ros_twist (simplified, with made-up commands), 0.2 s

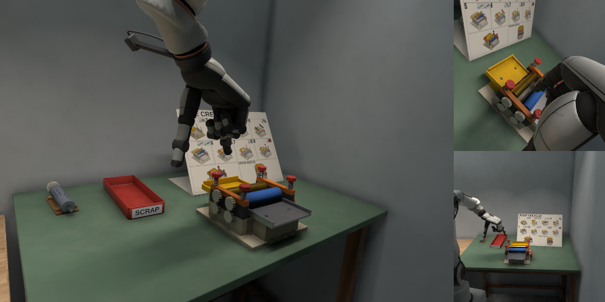R 597 20 207, 1 0 -100, 47 -88 1, 100, tips 21 -16 175, 21 149 176, 9 62 105, -14 57 93, -30 56 85. Base. Camera 56 250 335, 87 -45 -20, -44 -89 8

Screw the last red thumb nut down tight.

twist: {linear: {x: -0.051, y: 0.040, z: 0.034}, angular: {x: 0.00, y: 0.00, z: 0.00}}
gripper: {position: 0.100}
thumb: {thumb_x: 0.000, thumb_y: 0.000, thumb_z: 0.000}
index: {index_x: 0.000, index_y: 0.000, index_z: 0.000}
middle: {middle_x: 0.000, middle_y: 0.000, middle_z: 0.000}
ring: {ring_x: 0.000, ring_y: 0.000, ring_z: 0.000}
little: {little_x: 0.000, little_y: 0.000, little_z: 0.000}
cmd_vel: {linear: {x: 0.000, y: 0.000}, angular: {z: 0.00}}
